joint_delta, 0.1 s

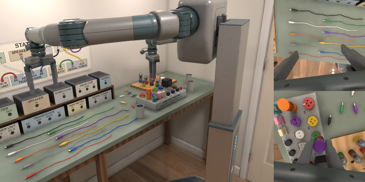R joints 48 54 -69 121 62 -91 8, 469 -288 989, 0 -1 -100, 82 -58 1, 32. L joints 91 58 -97 79 -88 84 -160, 653 501 1143, 0 0 -100, 0 -100 0, 128. Torso joints 923. Base. Camera -340 1255 1577, 49 -79 -37, -86 -51 -3

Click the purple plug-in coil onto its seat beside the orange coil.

R492445442546453492439490 L499500500500500499500500 T501
